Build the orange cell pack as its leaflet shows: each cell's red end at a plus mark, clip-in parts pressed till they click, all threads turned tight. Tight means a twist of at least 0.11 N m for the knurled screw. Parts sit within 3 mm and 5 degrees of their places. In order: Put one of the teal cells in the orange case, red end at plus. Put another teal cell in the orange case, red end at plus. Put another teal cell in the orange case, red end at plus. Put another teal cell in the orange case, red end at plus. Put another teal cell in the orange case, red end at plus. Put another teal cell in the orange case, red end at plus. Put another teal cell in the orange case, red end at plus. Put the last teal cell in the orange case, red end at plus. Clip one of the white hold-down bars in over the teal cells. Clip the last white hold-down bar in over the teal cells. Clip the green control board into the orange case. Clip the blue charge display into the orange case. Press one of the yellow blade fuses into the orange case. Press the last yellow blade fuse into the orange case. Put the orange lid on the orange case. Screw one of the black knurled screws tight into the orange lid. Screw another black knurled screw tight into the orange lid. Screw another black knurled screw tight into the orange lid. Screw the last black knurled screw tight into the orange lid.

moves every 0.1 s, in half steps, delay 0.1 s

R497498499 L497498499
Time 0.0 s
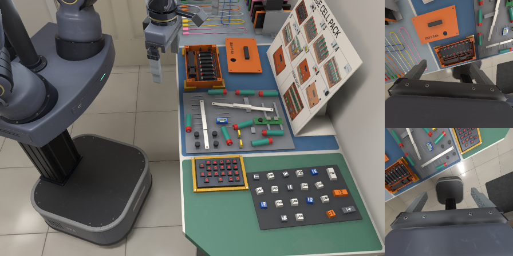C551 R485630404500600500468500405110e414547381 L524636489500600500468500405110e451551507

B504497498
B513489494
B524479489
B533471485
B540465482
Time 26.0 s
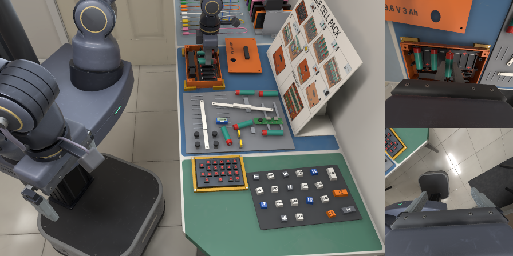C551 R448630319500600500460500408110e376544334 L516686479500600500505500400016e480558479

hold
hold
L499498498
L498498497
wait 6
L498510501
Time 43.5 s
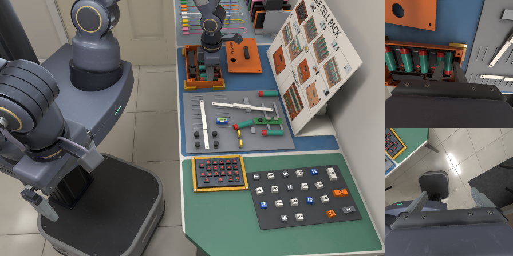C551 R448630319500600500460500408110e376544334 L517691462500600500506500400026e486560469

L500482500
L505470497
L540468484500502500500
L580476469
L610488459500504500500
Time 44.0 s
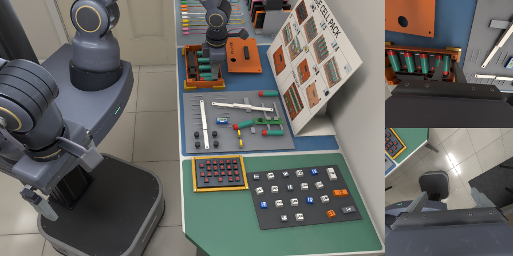C551 R448630319500600500460500408110e376544334 L523685459500600500505500400024e484558469

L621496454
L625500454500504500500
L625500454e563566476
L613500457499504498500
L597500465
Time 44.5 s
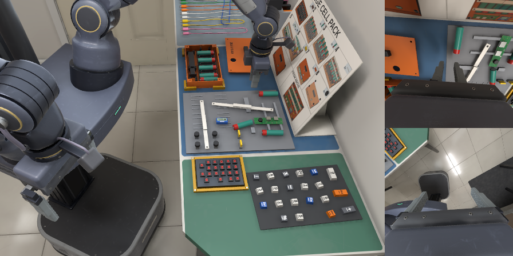C551 R448630319500600500460500408110e375544334 L556684447499600500502500400024e499571462

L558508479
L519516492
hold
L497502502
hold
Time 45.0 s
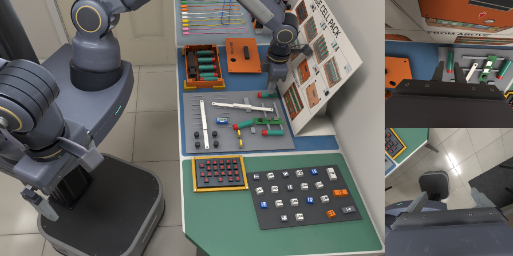C551 R448630319500600500460500408110e375544334 L567687443500600500501500400024e506581459

hold
hold
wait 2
L487498494491494501500
L473498489483488499500
L466498489480484499500
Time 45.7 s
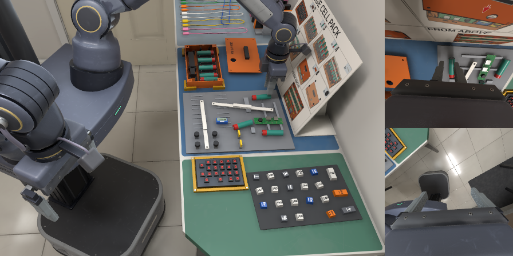C551 R448630319500600500460500408110e375544334 L565687442500600496504496400024e505580460

L468498488480486499500
L481498493487492499500
L493498497
hold
hold
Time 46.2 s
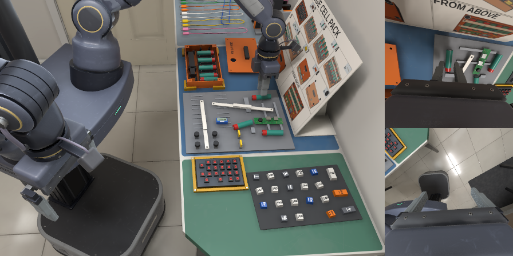C551 R448630319500600500460500408110e375544334 L560687440502599485512484402024e502577466

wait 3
L500514500
L501530497500498500500
L501530497
L499520498
L497508499
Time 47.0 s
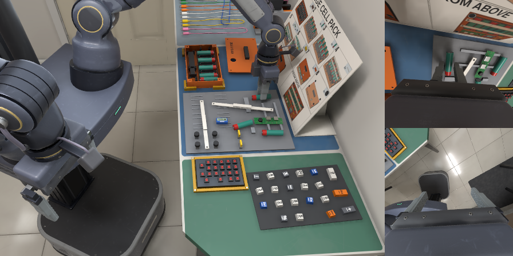C551 R448630319500600500460500408110e375544334 L560692440502599485513485402024e504580465

hold
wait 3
L499498498500500500475
hold
hold
hold
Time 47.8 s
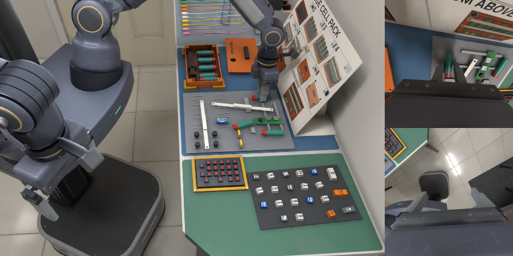C551 R448630319500600500460500408110e375544334 L560693440502599485513485402024e505580465

hold
hold
L498488504
L497466507
L484454515502502499500
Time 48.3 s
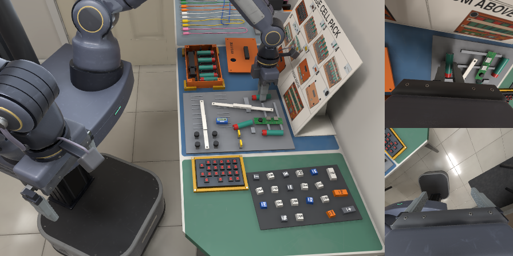C551 R448630319500600500460500408110e375544334 L560692440502599485513485402017e505580465

L459456529504502499500
L435468547507504500500
L418484561508504502500
L410496566508504502500
L405500567508504502500
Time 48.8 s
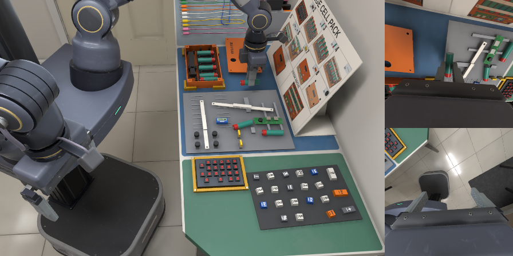C551 R448630319500600500460500408110e375544334 L548683450502599489510489401017e495568470

L403500568508504502500
L405500570510504501500
L411498565510504501500
L425498554508504502500
L448504537
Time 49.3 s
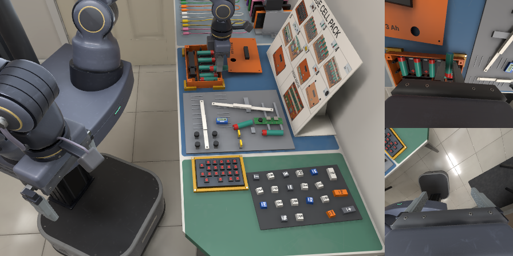C551 R448630319500600500460500408110e376544334 L523684468501600497506497400017e482558476

L475514516
L493514504
L498508501501500502500
hold
hold
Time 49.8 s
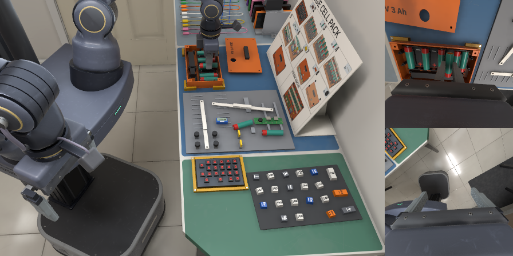C551 R448630319500600500460500408110e376544334 L516686473500600499505499400017e481558477

hold
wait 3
L500508500
L500516500502500499500
L498516501
L497510499
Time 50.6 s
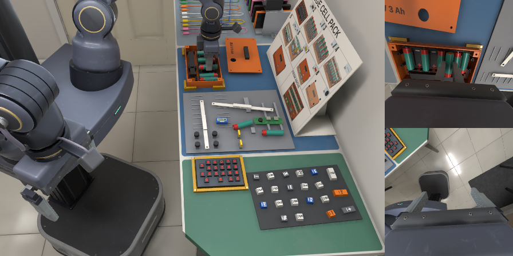C551 R448630319500600500460500408110e376544334 L516688473500600500505500400017e483559476

L497508499
hold
L500502500
hold
hold
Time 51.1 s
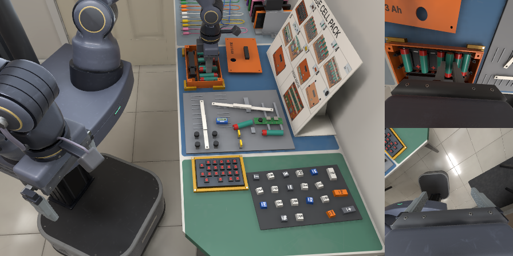C551 R448630319500600500460500408110e376544334 L516691473500600500505500400017e484560476

hold
L498498501499500498510
L498498501499500498508
hold
hold
hold
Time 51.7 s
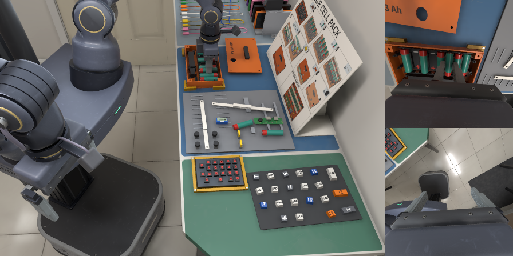C551 R448630319500600500460500408110e376544334 L516690473501600500505500400027e484560476

hold
L497490499
L497474499
L505466482500498500500
L518470450500494500500
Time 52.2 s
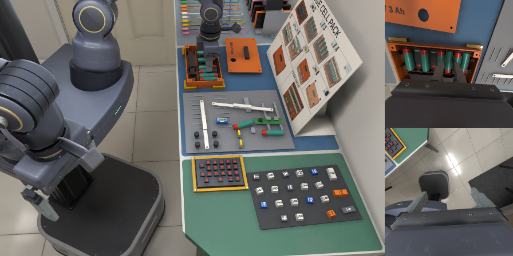C551 R448630319500600500460500408110e376544334 L517687473501600500506500400025e482559476

L530482421500488500500
L535492403500486500500
L538498394500486500500
L540500390500486500500
L540500393500484500500e530518440
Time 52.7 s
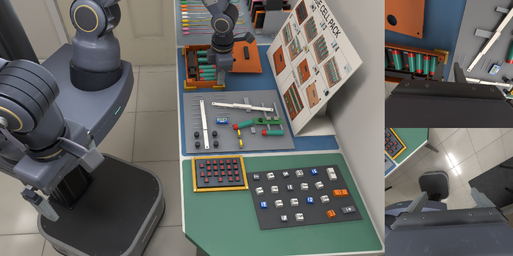C551 R448630319500600500460500408110e376544334 L525684452500600500516500401025e486558464

L540498393500484500500
L540500393497486499500
L540500393497486499500
L536500402500486500500
L533498412500488500500
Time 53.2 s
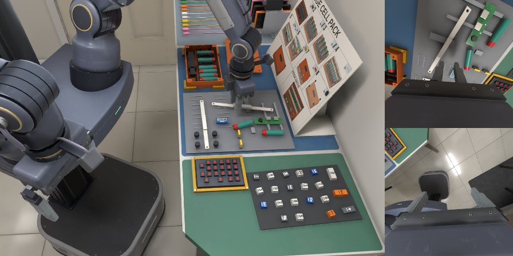C551 R448630319500600500460500408110e375544334 L536684422500600500530500404025e493564446

L522504438499492498500
L509514473
L501514497
L499508503
hold
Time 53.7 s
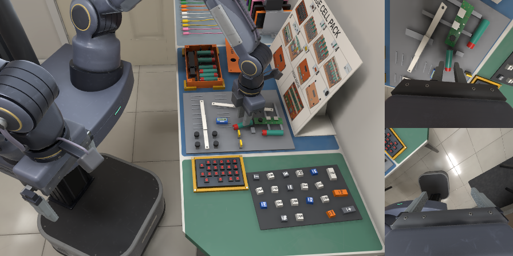C551 R448630319500600500460500408110e375544334 L541687409500600500536500407025e497569437

hold
hold
hold
hold
L499498503
hold
hold
L498498501
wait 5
L498514501
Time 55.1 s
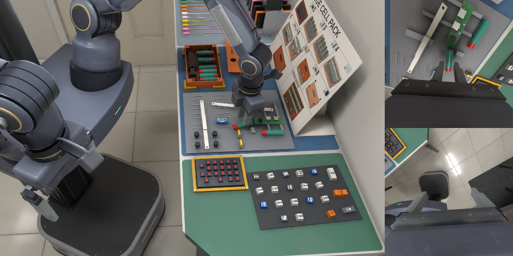C551 R448630319500600500460500408110e375544334 L541687409500600500535500406025e497569437

L500528500
L501530502
L501520502
L498508501
L498502501
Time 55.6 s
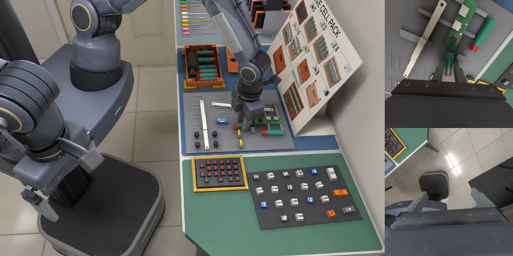C551 R448630319500600500460500408110e375544334 L541692409500600500535500406025e499573436

hold
hold
L498498501500500500475
hold
hold
hold
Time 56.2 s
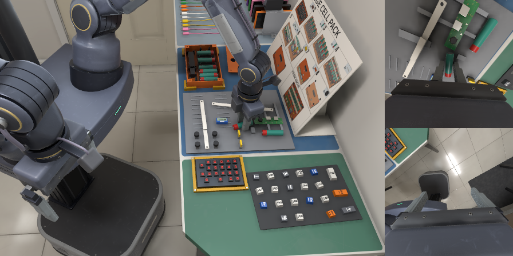C551 R448630319500600500460500408110e375544334 L541693409500600500535500406017e499573435

L498496501
L498478501
L495458508
L485452539500504500500
L473460575500510500500
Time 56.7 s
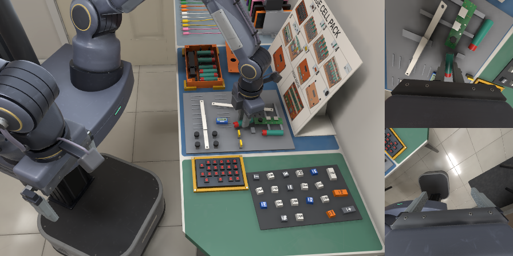C551 R448630319500600500460500408110e375544334 L541689409500600500535500406016e497570437

L464478605500512500500
L457492621501514502500
L455498628501514502500
L456500629500514500500
L456500627500516500500
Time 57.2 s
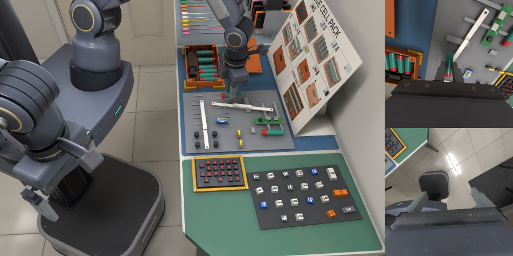C551 R448630319500600500460500408110e375544334 L532683437500600500525500403016e490561455

L455500625500516500500
L455498628500514500500
L455498625500514500500
L461498612503512501500
L466500594503510501500
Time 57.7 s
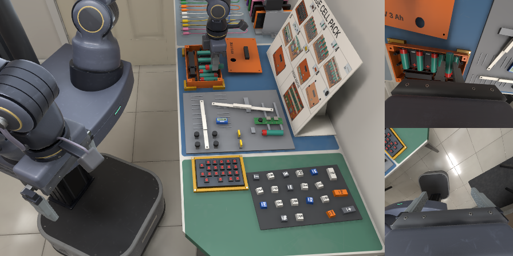C551 R448630319500600500460500408110e376544334 L520683471500600499511499401016e480557476

L482508553500506500500
L493516519
L498512501
hold
hold
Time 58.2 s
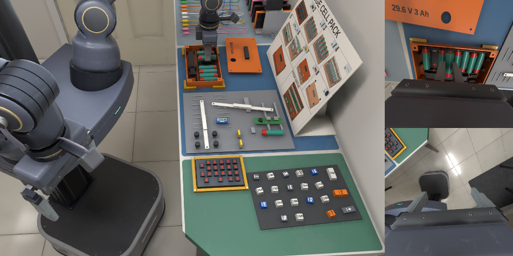C551 R448630319500600500460500408110e376544334 L516686484500600500506500400016e479558482

hold
hold
hold
L499498498
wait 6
L497508499502502499500
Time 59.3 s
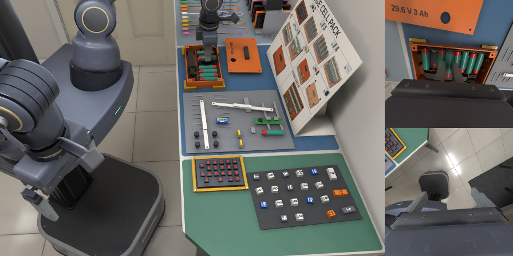C551 R448630319500600500460500408110e376544334 L516686484500600500506500400016e479558482

L497518499
L497516499
L498512501
L498508501
L498504501
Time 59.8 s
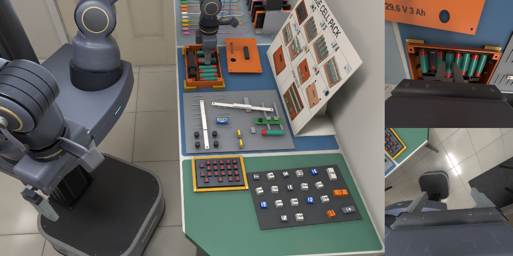C551 R448630319500600500460500408110e376544334 L516690484500600500505500400016e481560482

hold
hold
L497500499500500500510
L497500499500500500508
hold
hold
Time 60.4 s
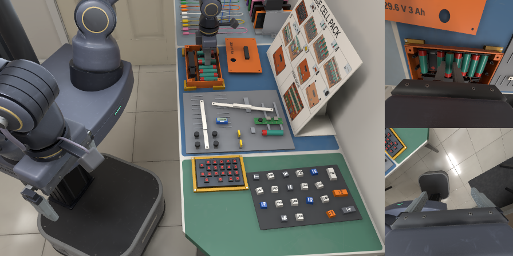C551 R448630319500600500460500408110e376544334 L516691484500600500505500400019e482561482

L497496499
L498482501
L501468494
L517466467502502499500
L533476438503502501500
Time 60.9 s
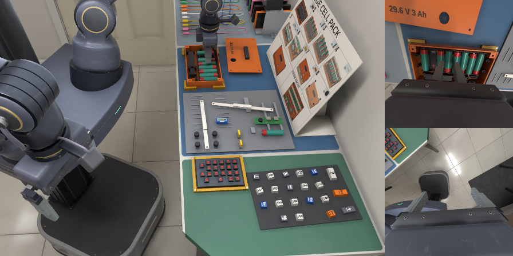C551 R448630319500600500460500408110e376544334 L516686483500600500505500400024e480559481

L547488414506502501500
L554496400506502501500
L556498396504502499500
L556498399504502499500e539520443
L556500396504502499500
